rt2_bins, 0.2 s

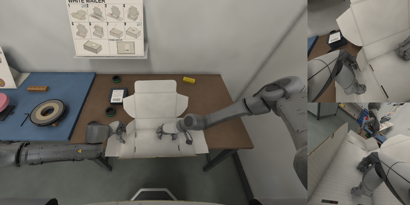R 461 -77 18, 1 0 -100, 23 97 0, 60, tips 12 13 134, 25 89 135, 7 89 135, -11 89 132. L 457 168 56, -14 -32 -94, -99 -4 16, 60, tips 13 -13 134, 25 -90 136, 7 -89 135, -11 -89 131. Base. Head 0 52. Camera 125 2 780, 62 0 -78, 0 -100 0

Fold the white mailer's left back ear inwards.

0 128 128 128 128 128 128 144 128 128 128 128 128 128 128 128 128 128 128 128 121 101 132 129 125 128 110 128 128 128 128 128 128 128 128 128 128 128 128 128 128 128 128 128
